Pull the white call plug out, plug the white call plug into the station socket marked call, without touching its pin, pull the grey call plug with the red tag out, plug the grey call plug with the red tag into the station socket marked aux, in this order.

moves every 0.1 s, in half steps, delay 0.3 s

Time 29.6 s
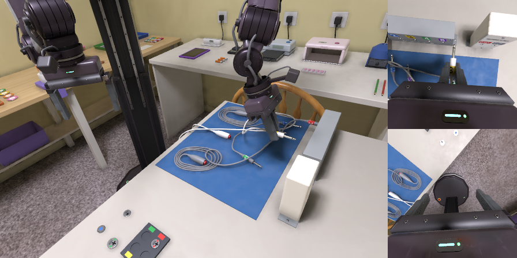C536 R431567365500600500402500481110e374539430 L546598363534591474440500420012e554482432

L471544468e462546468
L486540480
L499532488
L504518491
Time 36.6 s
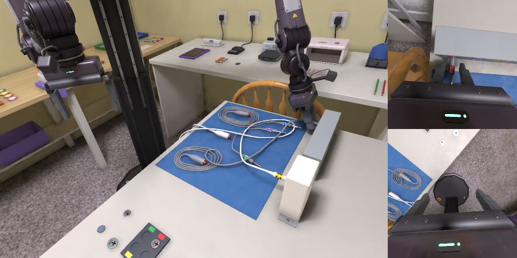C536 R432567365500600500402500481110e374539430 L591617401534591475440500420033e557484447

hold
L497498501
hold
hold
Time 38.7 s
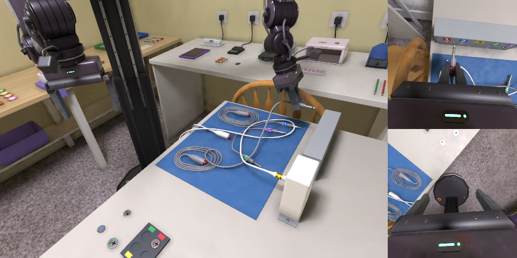C536 R432567365500600500402500481110e374539430 L576595402534591474440500420012e559468464

L442454423
L437466420
L434476416e500526418
L434490416
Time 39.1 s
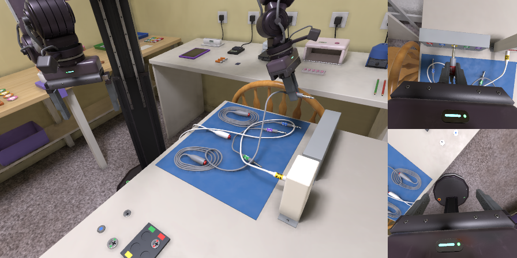C536 R431567365500600500402500481110e374539430 L566582389534591474440500420012e559467462

L435500415
L435518419
L436530422
L440544428
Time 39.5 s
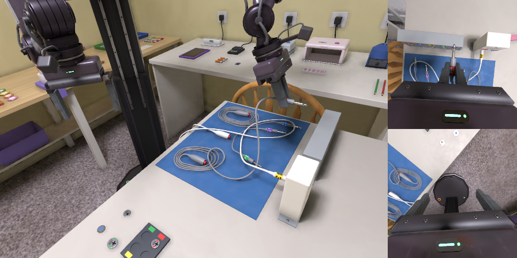C536 R432567365500600500402500481110e374539430 L552577371534591475440500420012e559473446

L446558433
L454570444
L460576454
L473574469
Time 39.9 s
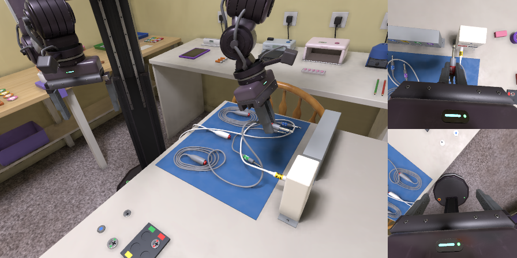C536 R431567365500600500402500481110e374539430 L537586351534591475440500420012e549485421

L483568480e459550480
L492556489e467548495
L501544494
L507526495
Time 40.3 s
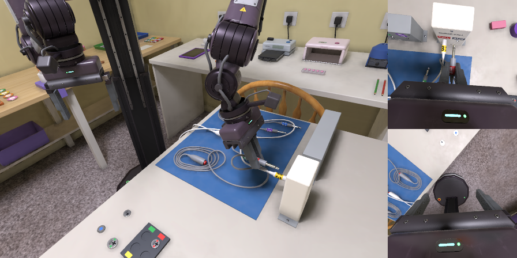C536 R431567365500600500402500481110e374539430 L530603342534591475440500420012e539496412

L508510493
L506502496
hold
L499496502
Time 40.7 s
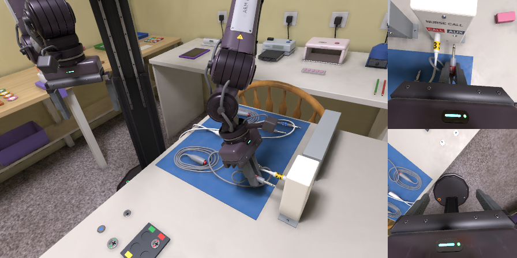C536 R432567365500600500402500481110e374539430 L530611340534591475440500420012e536500411

hold
hold
hold
L503498499
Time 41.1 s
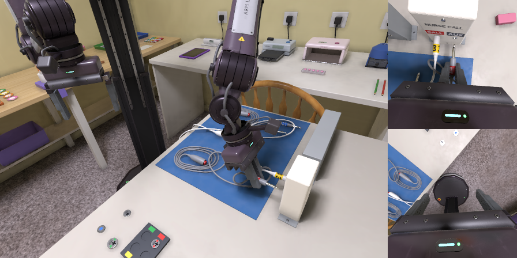C536 R431567365500600500402500481110e374539430 L531612339534591475440500420012e535500411

L507500495
L511498492
L512498490
L513498491
L514498489
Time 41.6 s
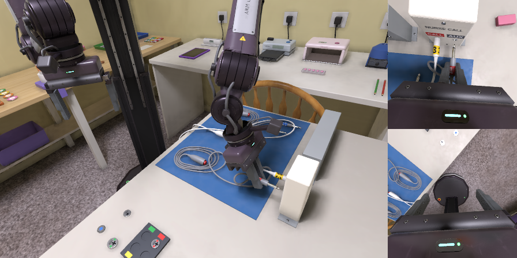C536 R432567365500600500402500481110e374539430 L533612338533591475440500420012e535500411

L517496488
L518498486
L521498484
L524498483
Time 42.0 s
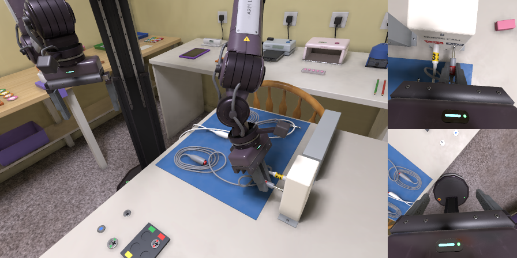C536 R431567365500600500402500481110e374539430 L536612336533591475440500420012e534501410

L528498480
L530498479
L520498486
hold
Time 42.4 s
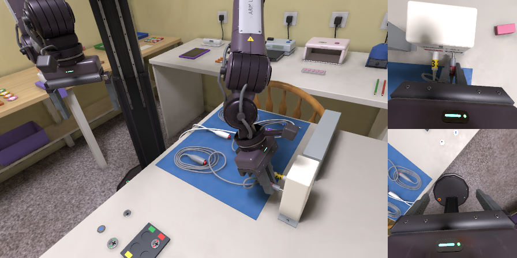C536 R431567366500600500402500481110e374539430 L538612334533591475440500420012e532501408

hold
L506498496
L497498501497500496521
L496496503
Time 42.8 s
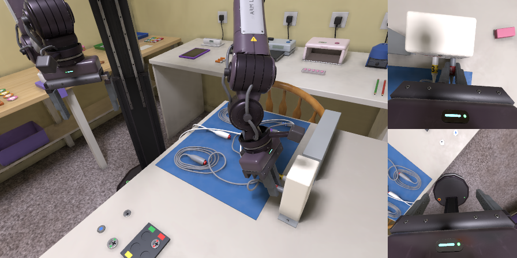C536 R431567366500600500402500481110e374539430 L540612333533591476440500420012e532501408

L496496503498500499500
L496496503
hold
hold
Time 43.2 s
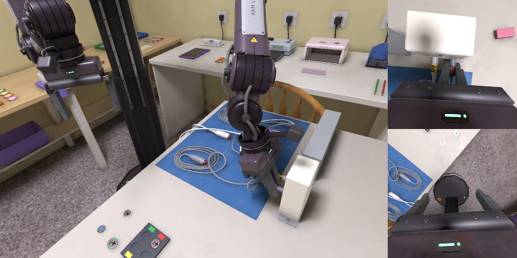C536 R432567365500600500402500481110e374539430 L540612333534591475440501420012e533501408

L498498504
L496490505
L491476509
L483458512e522478506
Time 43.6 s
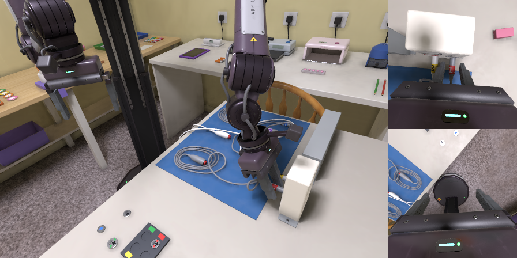C536 R431567365500600500402500481110e374539430 L539612333534591475440500420033e533501408

L476442517500500500509e527470509
L472430520
L472426522500500500528
L475436519
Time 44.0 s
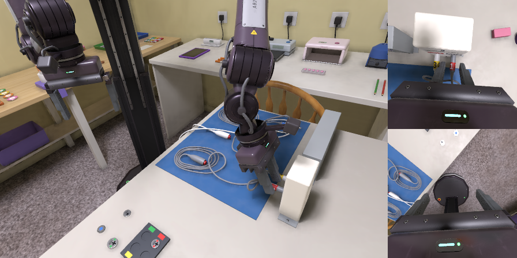C536 R432567365500600500402500481110e374539430 L538607334534591475440500420033e536498410

L480448514
L484464510
L490478506
L494488504
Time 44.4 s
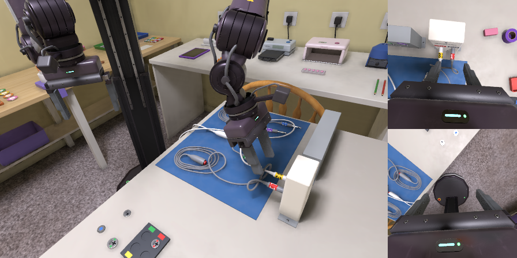C536 R431567365500600500402500481110e374539430 L532592339534591474440500420060e543492415

hold
hold
hold
hold
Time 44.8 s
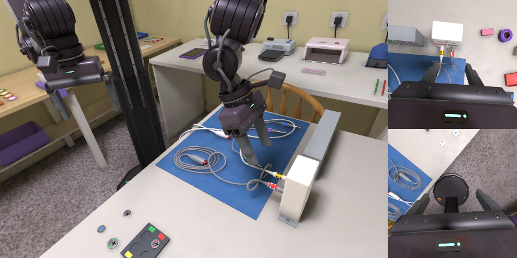C536 R432567365500600500402500481110e374539430 L530587340534591474440500420061e544491416

hold
hold
hold
hold
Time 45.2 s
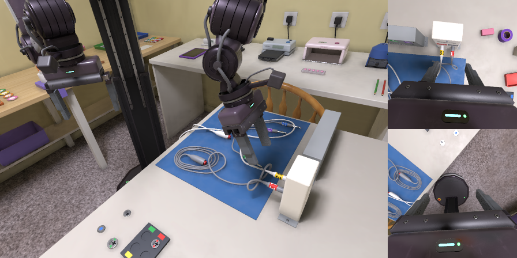C536 R432567365500600500402500481110e374539430 L530587340534591474440500420061e544491416

hold
hold
hold
hold
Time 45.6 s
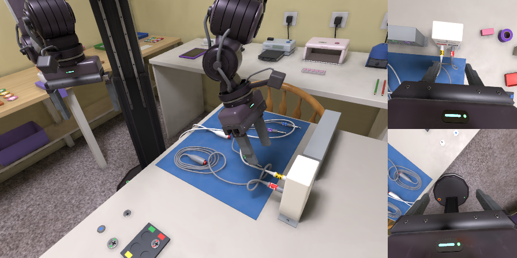C536 R432567365500600500402500481110e374539430 L530587340534591475440500420061e544491415

done
